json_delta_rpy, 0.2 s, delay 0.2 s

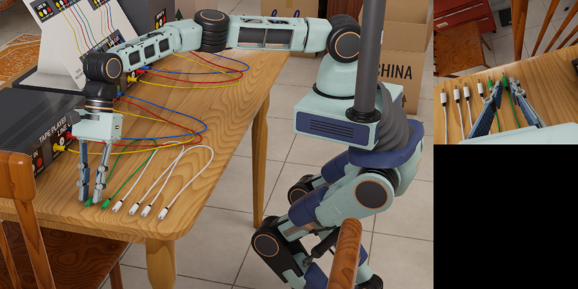R 367 677 784, -9 41 -91, 98 21 0, 21. Base. Camera -494 1634 1571, 43 -77 -47, -88 -48 -1

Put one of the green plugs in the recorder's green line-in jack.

{"arm": {"position": {"x": 0.5, "y": -0.4, "z": -0.4}, "rotation": {"roll": 0.2, "pitch": -0.1, "yaw": -0.1}, "grip": 0.08}}
